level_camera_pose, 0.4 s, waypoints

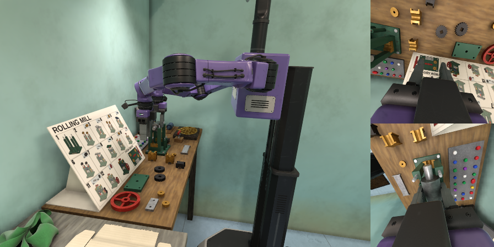R -139 304 1109, 0 100 -1, -99 0 16, 43. L -164 300 903, 0 100 0, -16 0 -99, 41. Base. Camera 452, 1 25 97, 100 -4 0
R465576527500600499401500516043 L459575476500600500484500401041 B500500500

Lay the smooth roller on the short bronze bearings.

R465589527500600500401500515029
